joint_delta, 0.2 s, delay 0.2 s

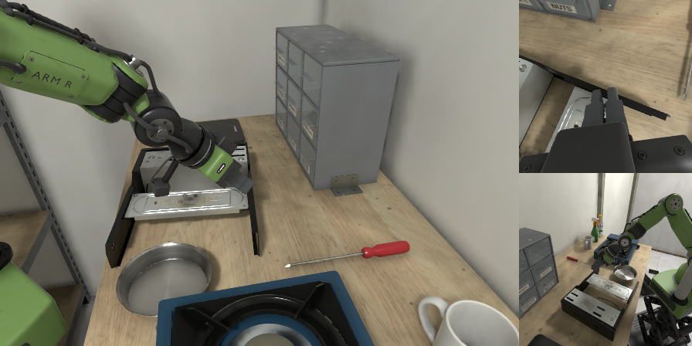R joints -44 39 37 104 20 0 -12, 229 508 972, 21 60 -77, 94 -34 0, 7. Torso joints 193. Camera 563 84 1335, -48 69 -54, 83 56 -2

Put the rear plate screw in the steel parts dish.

R529432508526520663564493
